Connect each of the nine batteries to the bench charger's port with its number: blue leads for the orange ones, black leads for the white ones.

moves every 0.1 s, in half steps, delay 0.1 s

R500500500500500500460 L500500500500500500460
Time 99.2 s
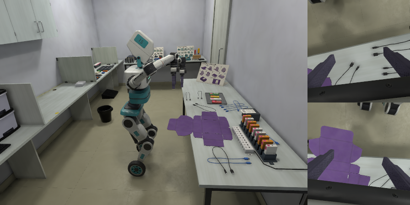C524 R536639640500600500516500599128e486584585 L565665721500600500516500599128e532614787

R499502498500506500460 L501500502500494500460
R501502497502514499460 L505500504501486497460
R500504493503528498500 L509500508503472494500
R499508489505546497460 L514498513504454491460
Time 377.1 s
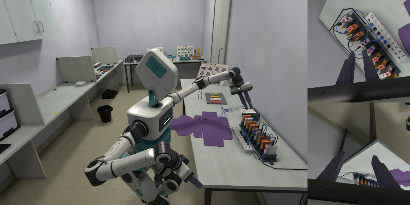C524 R535668399551582527454500589070e432642390 L651644526538589474427546551020e585620595

L470438517464440537540
L471444519465438539500
L471456519467438539500
L472466520467436539500
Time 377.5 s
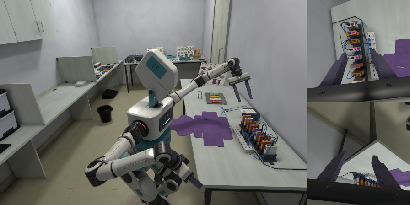C524 R535668399551582527454500589070e433643390 L645631530526589463404528499061e583616596

L475478521470436540500
L476486523473436541500
L476492523473436541500
L474494524473434541500e484512541
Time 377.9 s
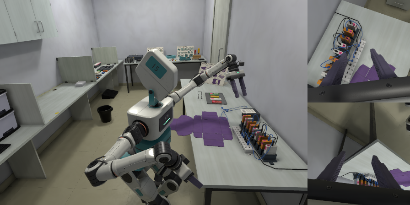C524 R535668399551582527454500589070e433643390 L638626535519586453417489445061e581617603

L477496525475434542500e482506538
L477496525478434542500
L476496523479434544500
L476496523479434544500
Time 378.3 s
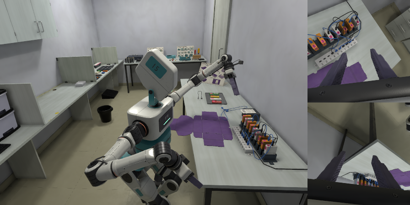C524 R535668399551582527454500589070e433643390 L633625540517583447462456419061e577619611

L478498522479434544500
L477502520479436544500
L475512517482436545500
L474526515483434547500
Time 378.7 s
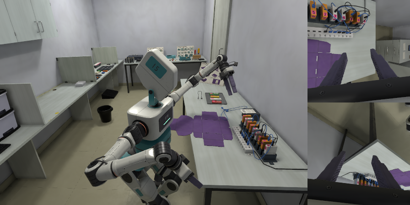C524 R535668399551582527454500589070e433643390 L628626544518580443513441421061e574622616

L475546512484436548500
L474562508485436550500
L471576503486436552500
L469586499488438551500
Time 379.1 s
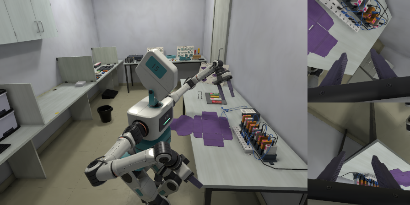C524 R535668399551582527454500589070e433643390 L623637546517580442568448449061e569629624

L467594494490440552500
L465594488491442553500
L468588484492446551500
L470574485495454544500
